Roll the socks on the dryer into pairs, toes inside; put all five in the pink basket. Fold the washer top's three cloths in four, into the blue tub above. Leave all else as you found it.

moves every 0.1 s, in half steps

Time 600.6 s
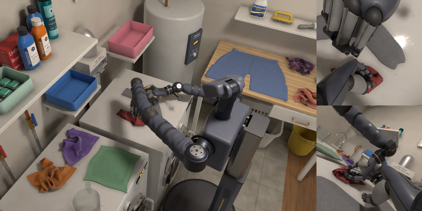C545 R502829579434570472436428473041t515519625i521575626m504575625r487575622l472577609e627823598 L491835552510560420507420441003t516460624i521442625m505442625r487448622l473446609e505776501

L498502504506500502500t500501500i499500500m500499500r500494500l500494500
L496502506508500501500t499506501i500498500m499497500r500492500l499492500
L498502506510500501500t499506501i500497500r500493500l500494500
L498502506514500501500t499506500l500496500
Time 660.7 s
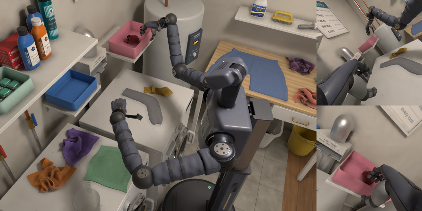C545 R497755656477597513415474546053t515514624i521582626m504582626r488581622l472585609e549778600 L469784517497590543505544410041t515481624i521425626m504425626r487425622l472422610e501759403

R532500470498492496500t500503500i500499500m500499500r500499500l500497500
R517500485t500507499i500496499m500498499
R506500496t500499500i500499500m500499500
Rm500499500
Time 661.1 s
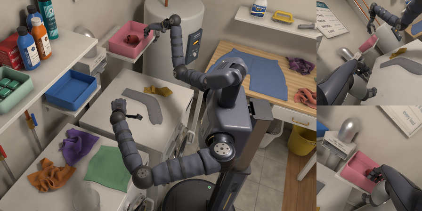C545 R502755651478597511413476543046t515518624i521578625m504580625r488580622l472582609e550780600 L469784517497590544505544410041t515481624i521425626m504425626r487425622l472422610e501759403

R500500500
R500502498t500499500m500499500
R505516490498496498500
R509532481498494496500t500501500i500499500r500499500l500499500
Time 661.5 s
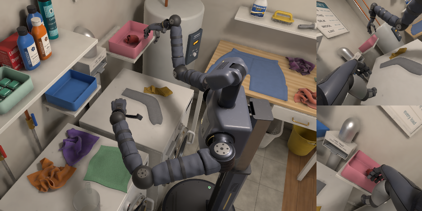C545 R502756650479597510412477542050t515515624i521579626m504579625r488580622l472582609e551781599 L469784517497590544505544410041t515481624i521425626m504425626r487425622l472422610e501759403

R512546473498492496500
R516558469498488494500t500501500
R516564467497488492500
R514566469498488494500e535550481
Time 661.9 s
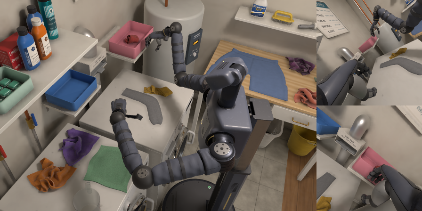C545 R505769644482598507408481535048t515515624i521579626m504579625r488579622l472581609e553791594 L469784517497590543505544410041t515481624i521425626m504425626r487425622l472422610e501759403

R510570471498488494500e555550488
R506576475498488494500t500501500i500499500e566546491
R504582476498486494500t500501500m500499500e571544489
R504590474498486494500t499500500e557544478
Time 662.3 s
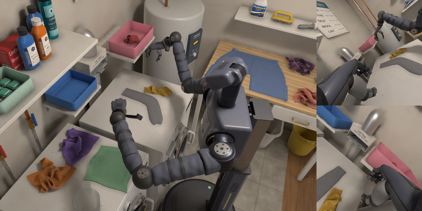C545 R507786638486599504405486526047t515516624i521578626m504579625r488579622l472581609e567801592 L469784517497590544505544410041t515481624i521425626m504425626r487425622l472422610e501759403

R504594474498486494500t500499500
R502594476497486492500t500499500r500499500l500499500
R502592476499486492500t501500500
R502588478500488494500
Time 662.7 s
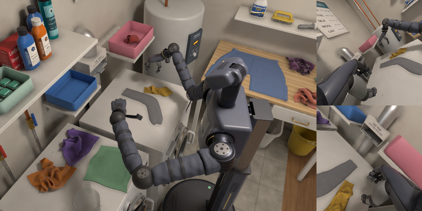C545 R508807632491600502402491516048t515515624i521578626m504578625r488578622l472580609e575811584 L469784517497590544505544410041t515481624i521425626m504425626r487425622l472422610e501759403

R503580480500490496500
R501568484500490496500t500501500i500499500
R501554488500492496500m500499500
R499538490500494498500
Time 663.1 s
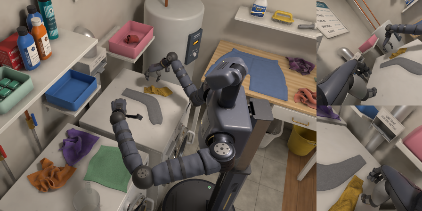C545 R508822629494600501401494509047t515516624i521577626m504578625r488578622l472580609e579815578 L469784517497590544505544410041t515481624i521425626m504425626r487425622l472422610e501759403

R500520494
hold
hold
hold
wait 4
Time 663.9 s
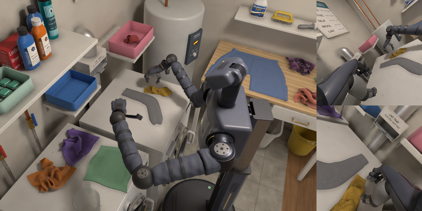C545 R508825628495600501400495508046t515516624i521577626m504577625r488578622l472580609e580816577 L469784517497590544505544410041t515481624i521425626m504425626r487425622l472422610e501759403

R502508500500502498500t500501500i500499500m500499500r500499500l500499500e495504492
R504520498500506498500t499500500m500499500r500498500l500498500
R506530498500508498500t500505500i500497500m500499500
R506536498500510498500t500503500i500498500m500498500r500498500l500498500
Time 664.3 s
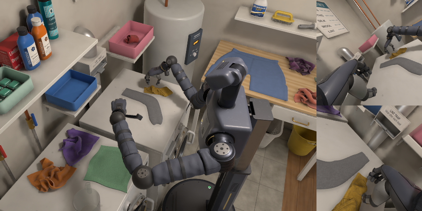C545 R509829628496600501401496511044t515517624i521576626m504576625r488577622l472579609e580818574 L469784517497590544505544410041t515481624i521425626m504425626r487425622l472422610e501759403

R506536498500508498500t500504500i500497500
R504534498500506498500t499500500i500499500
R502528498t500499500
R500522498i500501500
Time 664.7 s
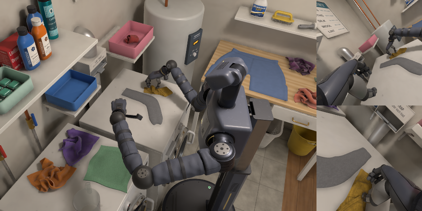C545 R510836627497600500401497516039t515520624i521573626m504575625r488576622l472578609e582820571 L469784517497590544505544410041t515481624i521425626m504425626r487425622l472422610e501759403

R500518500500498500500t500499500
R500514500500496500500t500497500i500503500m500503500r500502500l500502500
R498506498500496500500i500503500
R496500498500494500500t500496500i500504500m500504500r500503500l500503500
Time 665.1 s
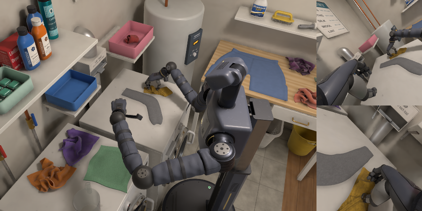C545 R510839627497600500401497514044t515517624i521576626m504577625r488577622l472579609e582820570 L469784517497590543505544410041t515481624i521425626m504425626r487425622l472422610e501759403

R496500498500492500500i500503500r500503500l500503500
R496500498500492500500t500496500i500503500m500503500r500504500l500504500
R494500498500492498500i500503500m500503500r500504500
R492500499500492498500t500497500i500503500m500503500l501503500
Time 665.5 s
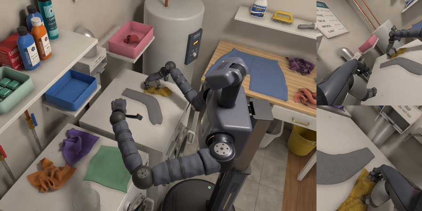C545 R509839627498600500400498508051t515514624i521580626m504580625r488581622l472583609e582819572 L469784517497590544505544410041t515481624i521425626m504425626r487425622l472422610e501759403

R492498497500492500500t500496500i500504500m500504500r500503500l501503500
R494498496500492500500r500503500l500503500
R494500498500492500500t500496500i500504500m500504500r500504500l500504500
R494500498500492500500t500496500i500504500m500503500
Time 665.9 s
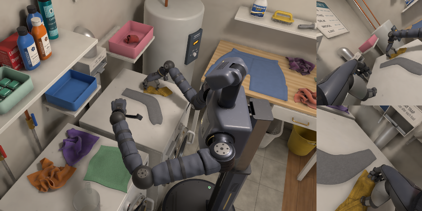C545 R507839626498600500400498502059t515510624i521584626m504584625r488585622l472588609e581818574 L469784517497590544505544410041t515481624i521425626m504425626r487425622l472422610e501759403

R496500498t500496500i500505500m500504500r500504500l500503499
R498498500500498500500t500496500m500503500l500502499
R500490500m500503500r500503500
R502482500500502502500t500497500i500502500m500502500r500503500l500504499
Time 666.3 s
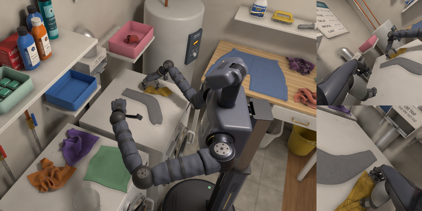C545 R506838626498600500400498499068t515505624i521588626m504588625r487589622l473588610e580818575 L469784517497590544505544410041t515481624i521425626m504425626r487425622l472422610e501759403

R502470500500504506500
R502464500501504508500i500502500m500502500l499505498
R502466502500502506500
R502474502498502504500
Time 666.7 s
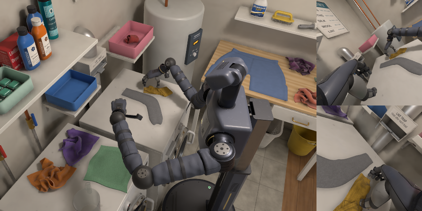C545 R507831626494600501400494501072t515504624i521590626m504591625r487591622l473590609e580817575 L469784517497590544505544410041t515481624i521425626m504425626r487425622l472422610e501759403

R500486500
R500496500
hold
hold
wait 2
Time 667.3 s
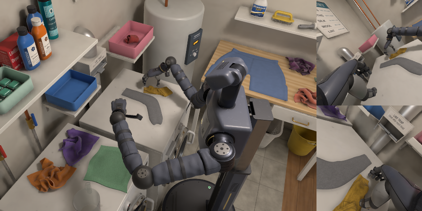C545 R507829626493600500400493502072t515503624i521591626m504591625r487591622l473590609e580817575 L469784517497590544505544410041t515481624i521425626m504425626r487425622l472422610e501759403

R514498497500512502500t500497500i500502500m500502500r500502500l499505498e503510480
R528498494500526502500t500496500i500503500m500503500r500504500l499506498
R534500493502532502500
R536500493502534500500t500497500i500503500m500503500r500503500l500505498
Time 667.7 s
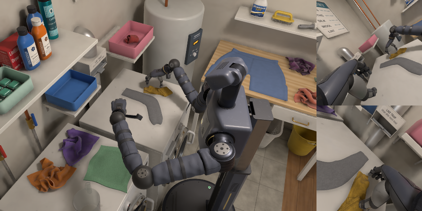C545 R512829626491600502403491521079t515500624i521593626m504594625r487594622l472595607e583820569 L469784517497590544505544410041t515481624i521425626m504425626r487425622l472422610e501759403

R536500493500534500500
R536498493500534502500t501498500i500503500m500502500r500502500l500502499
R536500493500534502500
R536500493500534500500t500498500i500502500m500502500r500502499l500502499
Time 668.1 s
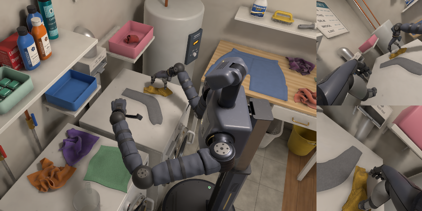C545 R521829624491599504412490546084t515497624i521597626m504596625r487597622l472596607e586824560 L469784517497590543505544410041t515481624i521425626m504425626r487425622l472422610e501759403

R536500493502534500500e517512465
R536500493502534500500t500497500i500502500m500503500r500503500l500504498e532508474
R534500493500532500500e539504481
R532500494500528500500t500498500i500502500m500503500r500503500l499504498e537500485
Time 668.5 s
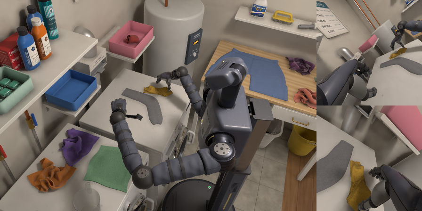C545 R528829623492599507427489567090t515494624i521599626m504599625r487600622l473597606e592826553 L469784517497590544505544410041t515481624i521425626m504425626r487425622l472422610e501759403

R524504494500522500500e531500488
R516506497500516500500m500501500r501500500l499502499e523500490
R508514499502508500500r500499500e522500494
R502526500t500501500e526498496
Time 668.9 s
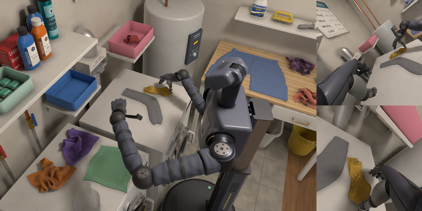C545 R531832623493599509434488574092t515494624i521600626m504600625r488600622l472597606e598826551 L469784517497590544505544410041t515481624i521425626m504425626r487425622l472422610e501759403

R500534500t500505501i500498500m500499500e532494502
R500534500498500500500t500502500i500497500m500497500r500498500l500501500e536492505
R500528500t500503501i500499500m500499500e531492508
R500520500t500501500i500498500m500497500r500497500l500498501e525494506
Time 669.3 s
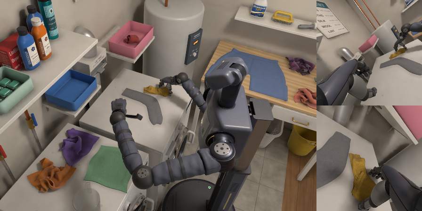C545 R531838623493599508434489574086t515497625i521598626m504598625r487598622l472598606e605824552 L469784517497590544505544410041t515481624i521425626m504425626r487425622l472422610e501759403

R500512498i499500500m500499500r500497500e520494505
R502504498502500500500t500504500i500498500r500495500l500497501e521494506
R504500498502500502500t500502499i500497499m500495500r500495500l500497501e521494506
R504500496502500502500t500506500i500493500r500495500e522494504
